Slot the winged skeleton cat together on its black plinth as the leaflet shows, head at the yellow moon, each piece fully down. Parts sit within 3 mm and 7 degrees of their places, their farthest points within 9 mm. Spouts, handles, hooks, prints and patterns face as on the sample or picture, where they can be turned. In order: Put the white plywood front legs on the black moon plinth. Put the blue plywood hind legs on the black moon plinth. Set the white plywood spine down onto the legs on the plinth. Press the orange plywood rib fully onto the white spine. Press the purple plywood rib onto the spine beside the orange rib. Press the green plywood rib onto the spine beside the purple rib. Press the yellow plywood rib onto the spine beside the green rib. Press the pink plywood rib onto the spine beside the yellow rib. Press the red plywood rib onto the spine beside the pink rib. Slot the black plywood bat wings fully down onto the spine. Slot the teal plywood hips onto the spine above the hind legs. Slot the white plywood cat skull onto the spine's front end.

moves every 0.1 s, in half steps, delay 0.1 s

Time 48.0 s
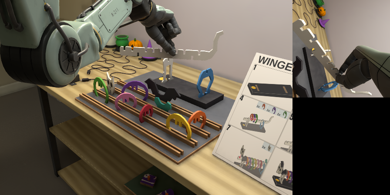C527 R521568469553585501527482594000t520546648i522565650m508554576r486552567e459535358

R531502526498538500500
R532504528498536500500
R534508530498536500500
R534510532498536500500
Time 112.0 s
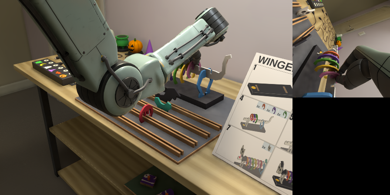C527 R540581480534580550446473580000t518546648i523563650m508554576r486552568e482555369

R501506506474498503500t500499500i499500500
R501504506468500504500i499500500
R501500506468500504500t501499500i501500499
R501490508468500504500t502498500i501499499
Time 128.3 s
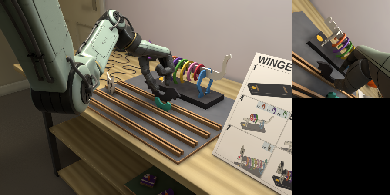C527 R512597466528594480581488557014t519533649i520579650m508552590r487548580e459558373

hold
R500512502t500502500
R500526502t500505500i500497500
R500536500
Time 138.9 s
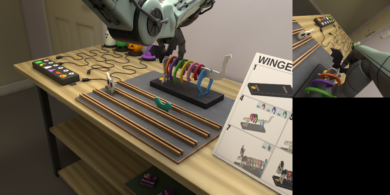C527 R523581500511598518432494573041t519515649i519598650m508553589r487548580e494531400

R502538496501498506500
R503538496t503492500i501502501
R503538496501500506500i501503500
hold
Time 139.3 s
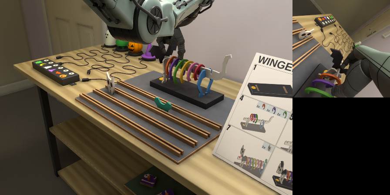C527 R523581500512598517431495572041t519514649i519597650m508553589r487548580e494531401

Ri500503500
R502532496t502495500i500499500
R502508498500500504500t501498500i500495500
R502482500500500502500i500491500
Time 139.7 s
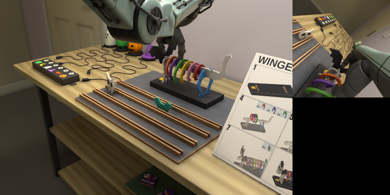C527 R523581500512598516432496573041t519514648i520597650m508553589r487548580e494531401

R500468500502504500500t500501500i500499500
R497466490504510498500t500510500i501493499m500500499r500500498
R493468479504518498500t501525497i502482496m500499496r500500496
R493470475503524496500t502535493i504469492
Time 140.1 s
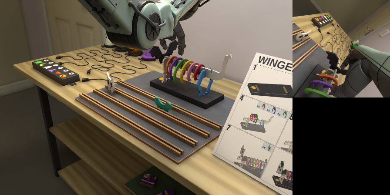C527 R523575499514598517436496577035t520517649i520591650m508553589r487548579e493533399

R491480473502530496500t500497500i499502501m500500502r500500502
R490494469502534496500t499488502i498510503r500500503
R490504465503534494500t499486504i498512505
R490512465503534492500t499501501i499498501
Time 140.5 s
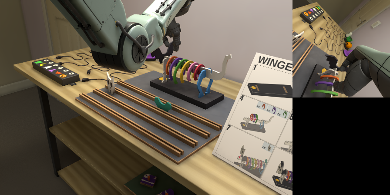C527 R521571492521597515455496589024t520525648i520584650m508552590r487548579e486543391

R488518467501534494500t500507500i500496500
R490520469501534494500
R490522469503534494500t501516497i502486496m500500498r500500498
R490520467503534494500t499500500i500499500m499500500r500500501
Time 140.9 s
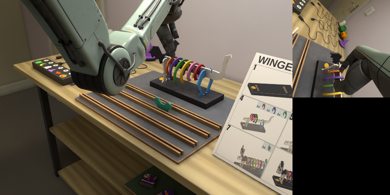C527 R519575485529595510480496598017t520530648i520581650m508553590r487548579e477551382

R490520467503534492500t500501501i500500501r500500501
R492520467501534492500t500504499i500496499m500500499r500500499
R490520469501534494500t500498501i500502501m501500500r500500501
R490520469503534494500t500499500m501500500r500500501
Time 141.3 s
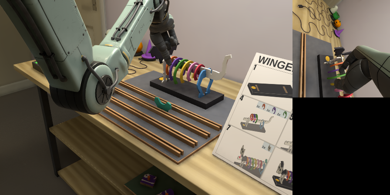C527 R518579477535594504506494600008t520537648i521574649m508553589r487549579e469557373

R490522467503534494500m500500501r500500501
R490522467501534494500
R492520469501534492500
R492522469501534492500
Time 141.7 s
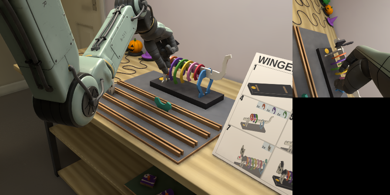C527 R516584469539592496531491595013t519534648i521579650m508553590r487548580e462560366

R490524469503534494500
R490526469503534494500
R492526469501534494500
R492526469501534494500
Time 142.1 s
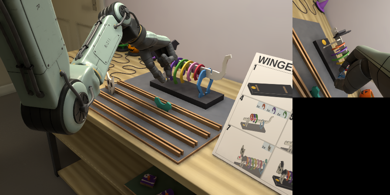C527 R514589461542590486557486581013t519534648i521579651m508553590r487548580e458562361

R492526469501534494500
R492526471501532494500
R493526473501530494500
R495524474501528494500
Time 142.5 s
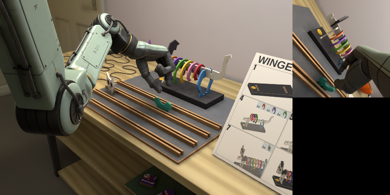C527 R513594455542588479572482567013t519534648i521579651m508553590r487548580e456562360

R496520482502520496500
R497514490500512498500
R499508494
hold
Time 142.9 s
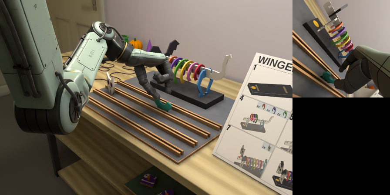C527 R512598451541587474580480556013t519534648i521579651m508553590r487548580e455562361

hold
hold
R500512500t500503500i500495499
R500526500t500505501i500494500
R500534500t500504500i500494500
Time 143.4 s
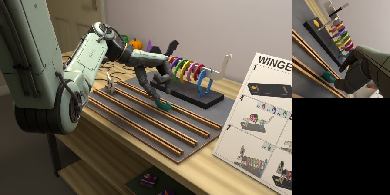C527 R512599451541587474580480556012t519534648i521578650m508553590r487548580e455562361

R500536500502500500500t500504500i501495500
R500530500t500505500i501494500
R500520498i501494500
R500510500t500504500i501495500
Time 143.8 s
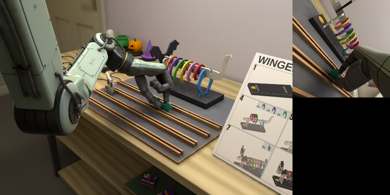C527 R512607451541587474580479556002t520540649i522570651m508553590r487548580e455562360

Rt500505500i501494500
Rt500505500i500495500
Rt500503500i500497500
Rt501512496i502487495m500500498r500500498
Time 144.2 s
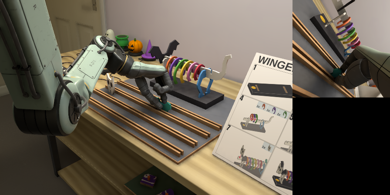C527 R512608451541587474580479556000t519543649i522565651m508553590r487548580e455562360

Rt503524490i505475488m500499496r500500496
Rt505534484i507467482
R500492500t505535484i506470483m500500496r500500496
R500480500t505536484i506468484m500500496r500500497
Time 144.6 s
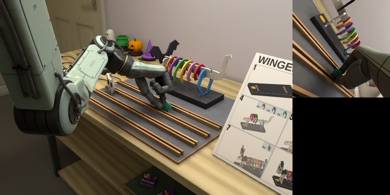C527 R512608451541588474580479556000t519544649i522562650m508552586r487549577e455562360

R504468502500496500500t506534485m500500496r500500497
R510462503500488500500i506466483m500500496r500501497
R519464506500480500500
R527466507500472500500m500500496r500501497
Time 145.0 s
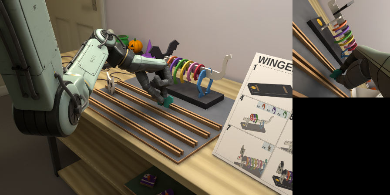C527 R513602452542588476578479560000t518546648i523563651m508552582r487549573e455562359

R529466511500466500500
R531468510502464500500m500501497r500501497
R533470508502464500500
R533470508502464500500
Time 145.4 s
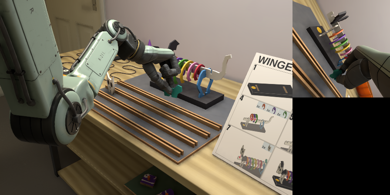C527 R520594455547588488559480578000t518546648i523563651m508553577r487550569e457563353

R533470510502462500500m500501499r500501498
R533468510502462498500
R533468510502464498500
R535468510500464500500
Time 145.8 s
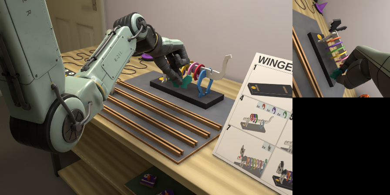C527 R527588457548588501537479590000t518546648i523563651m508554576r487551567e458564351

R535470510500464500500t508533485
R535470510502464500500
R535470510502464500500
R533472510500462500500
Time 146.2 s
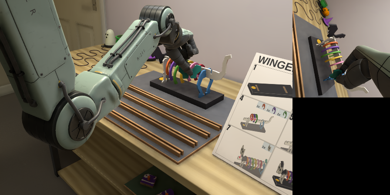C527 R534581460547587514511478597000t518546648i523563651m508554576r487551567e463563354

R533474510500462500500
R535476510502464500500
R536482512500464502500
R536486512500462502500
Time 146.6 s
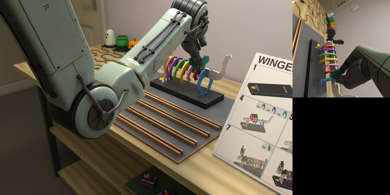C527 R542575463541587527484477596000t518546648i523563651m508554576r487551567e473560359

R536492512500462500500
R535498510500464500500t509533485
R531504508500470500500
R527510507502474500500
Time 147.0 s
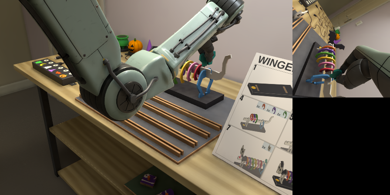C527 R549573466532587538457477588000t518546648i523563651m508554576r487551567e486555366

R517514506502482500500
R508512503500492500500
hold
R500502500
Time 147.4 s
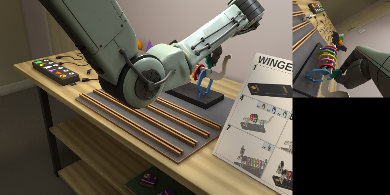C527 R553576467526587543446477581000t519546648i523563651m508554576r487551567e493551369

hold
hold
R500502500
R500504498502504500500
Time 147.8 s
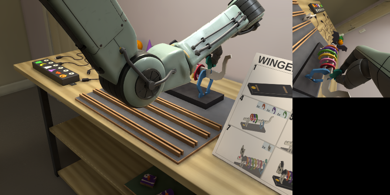C527 R553576467526587542446477581000t519546648i523563651m508554576r487551567e493551369

R498506498502506500500
R498506500502506500500
R500510500
R500514500502502500500
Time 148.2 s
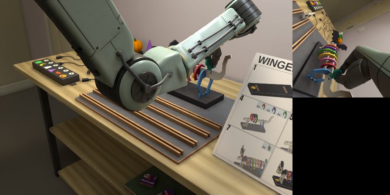C527 R553577467528586543449476582000t519546648i523563651m508554576r487551567e491552368

R500514498504502498500t509534485
R498514498503500496500
R498512498503500496500
hold
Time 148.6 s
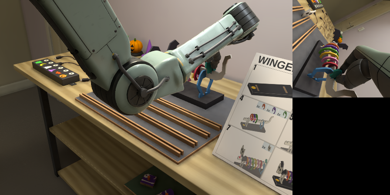C527 R553580467530584544449475582000t518546648i523563651m508554576r487551567e489553367

R502506502495500507500
R505504505488500514500
R502504504
R500506500500500500500t510534485
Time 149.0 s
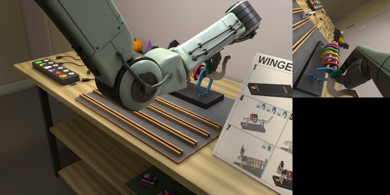C527 R553581467526588540450476583000t519546648i523563651m508554576r487551567e491552368

R498508498505500495500
R496510498503500496500
R498510500502500498500
hold
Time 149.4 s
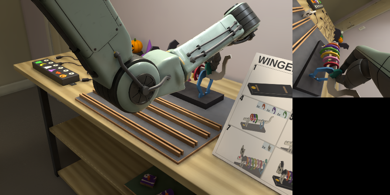C527 R553581467528586543449476583000t518546648i523563651m508554576r487551567e490553367

hold
R500510502492496503500t509525490i504474488
R500508504484494504500t503509497i501491497
R501506506482494504500t500499500i500501500
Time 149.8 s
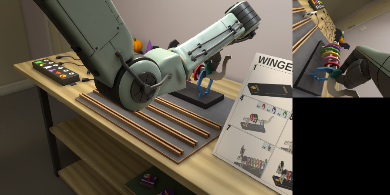C527 R553581467527588540448478583000t518546648i523564651m508554576r487551567e491552368

R501500506482496504500
R500490504482496504500t501499500
R500478504482494504500t501499500i500500499
R502472502482494504500t501498500i500502500
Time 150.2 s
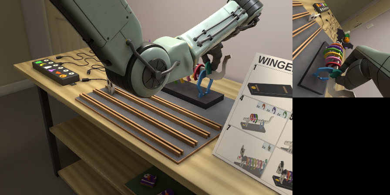C527 R553580467523593529446488583000t518543649i523566651m508554576r487551567e495548373

R500474502484494504500t501494500i499508499m500499504r500499504
R498484504486496504500t501491500i498511500m500500507r500498506
R497494506490498503500t501489500i498512499m500499505r500499506
R493500509490498503500t501489500i498511500m500499508r500499507
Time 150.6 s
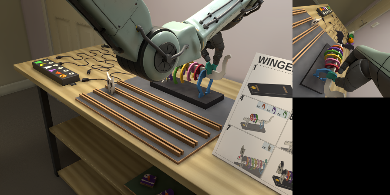C527 R553576468520596519443495582007t519537649i522573650m508553581r487550571e500543379

R493498511488496501500t500489500i498511500r500499506
R492498513486496502500t500489500i498511500m500500506r500499506
R492498513486496504500t500489500i499511500
R492500513486496504500t501488500i500511500
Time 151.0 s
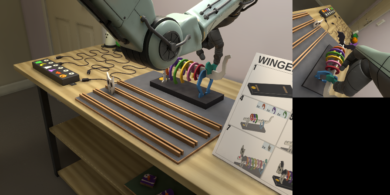C527 R551576470518598511441502581027t519524649i519587650m508552588r487549579e502539384

R492498513486496504500t500489500i500511500
R493500511486496504500t500493500m500500501
R491502511488496503500t500498500
R492504513488496501500
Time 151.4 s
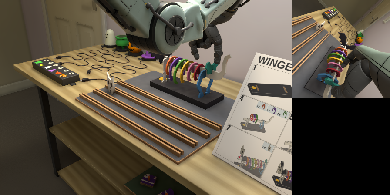C527 R549576472514599501438508578044t519512649i519599650m508553589r487549580e504533390

R492506513486496502500
R492504513486496504500
R491504511488496503500
R493504509490496501500
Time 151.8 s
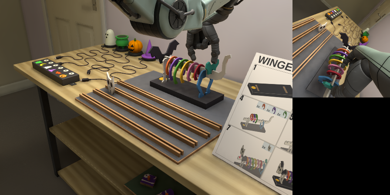C527 R547577475512599491435515575044t520513649i519599650m508553590r487549580e506527396

R495502507492498501500
hold
hold
hold
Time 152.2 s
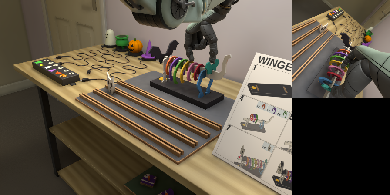C527 R546578476512598487434518573044t520513649i519599650m508553590r487549580e507522400

R500508500500496502500
R500516502
R500520502
R498524502502498500500
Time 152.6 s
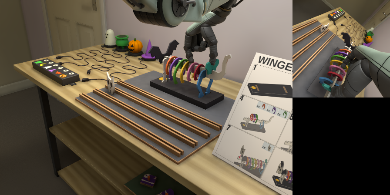C527 R546580476511599487433517572044t520513649i519599650m508553590r487549580e507522400

R500528500504498503500
R502534498505502507500
R503534496505502507500i500504500
R505532493505502505500i500506501
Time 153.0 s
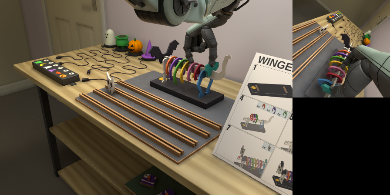C527 R545581476507600493432510573042t519512649i520595649m508553590r487549580e509521399

Ri500507501
hold
Ri499507501
Ri499507501
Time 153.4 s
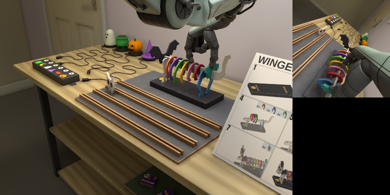C527 R546581476504600497432505573043t520513649i520597649m508553590r487549580e510522398

R500528500494500497500i499508501
R500530500i499509501
R500532498498500498500
R502534498500502502500i499510500
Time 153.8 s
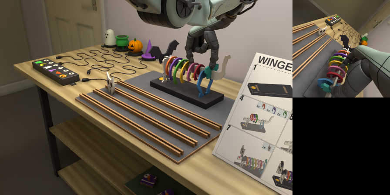C527 R546581476503600498432504573043t520513649i520597650m508553590r487549580e510522398

R502538496503502508500
R502540496505500507500i499510500
R500540498502500504500
Rt500504501i500500499m500500499
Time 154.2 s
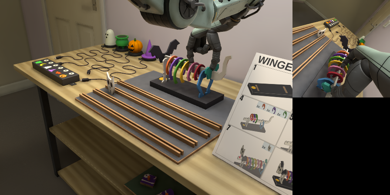C527 R547582475499600503432497573045t520513648i519602651m508553590r487549580e512522396

Rt500510500i501491499m500500497r500500497
R496538500498500502500t501519499i502481498m500499496r500500496
R496538500t501523498i502478498m500500496
Rt500515499i501485499m500500496r500500497
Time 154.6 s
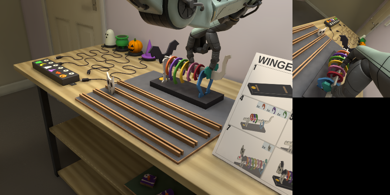C527 R547582476500600501432499573040t520515648i520596649m508552586r487549576e511522396

Rt499497500i499504500m500500504r500500504
Ri499505501
Ri499506501
R500532498t500505501i500496501r500500501
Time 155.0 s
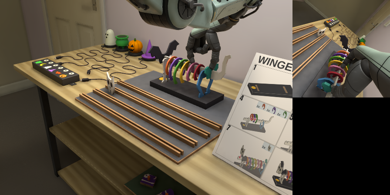C527 R546582476499600502432498573041t520514648i520596650m508552589r487549579e511522396

R502508498t501519499i502482498m500500497r500500497
R502482498500500500500t502532495i504469494m500499496
R494472499502498500500t503536493i505465492r500500496
R480470500504492500500m500500496r500500496
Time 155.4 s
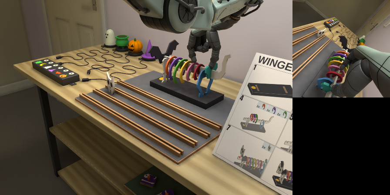C527 R547579476499600502432498573017t520529647i521580648m508552587r487549577e511523395

R460476501508484501500t501521494i502481494m500500496
R444484507514478502500t500514496i501488496m500500496r500500497
R431500510516472502500t498484506i497516507m500501506r500500506
R423508509516470502500t499488504i498512505r500500506
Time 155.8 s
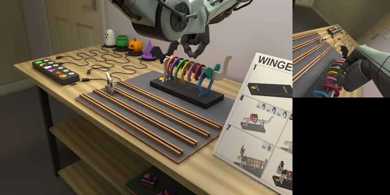C527 R537575477498599510423492563000t521549644i523563645m508551582r487549573e507528394

R430512506515474504500t499486505i498515505m500500503
R462508503508484503500m499500502
hold
Rt500499500
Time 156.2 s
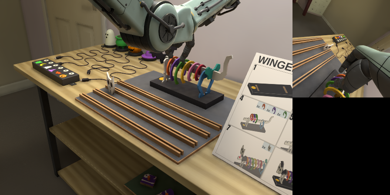C527 R525576478495598518414487549011t520534649i521578650m508552588r487549580e501533393

R498502500500498500500
R480504502504492500500
R460508505510486501500
R444514507514478502500
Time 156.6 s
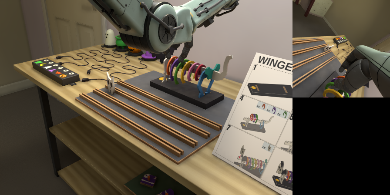C527 R523577479494598520412486545012t520534649i521578650m508552589r487549580e501533393

R432518508514474502500
R427520509517472504500
R427520511519470504500
R429520509516470502500
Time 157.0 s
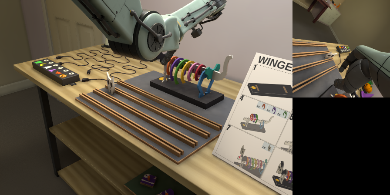C527 R507581481487595530405479524012t520534649i521579650m508552589r487549580e495537393

R427518509516470502500
R427518511516470502500
R429520511517472504500
R429520509517472504500
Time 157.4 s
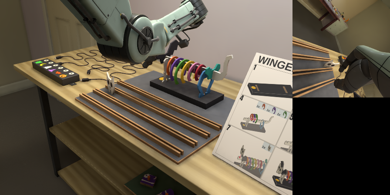C527 R491585484478590538403477499012t520534649i521579650m508552589r487549580e489539394

R427520509518470502500
R429520511518470502500
R431520510516472502500
R441520509512476503500
